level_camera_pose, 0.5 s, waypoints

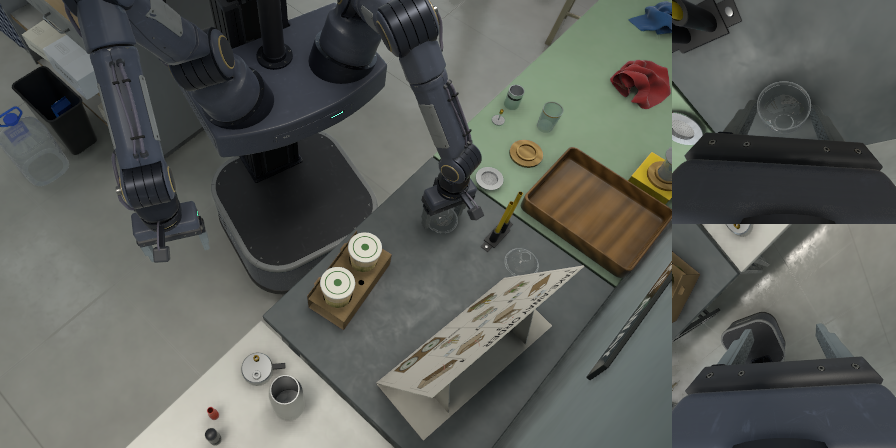R -293 1012 519, 0 100 0, -97 0 -26, 90. L 262 1213 711, 0 100 0, -92 0 -39, 78. Base. Camera 1911, 1 87 49, 100 -1 0
R427753380500600500403500474090 L565803428500600500408500461078 B500500500

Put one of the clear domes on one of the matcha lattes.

L551783418500600500408500461077
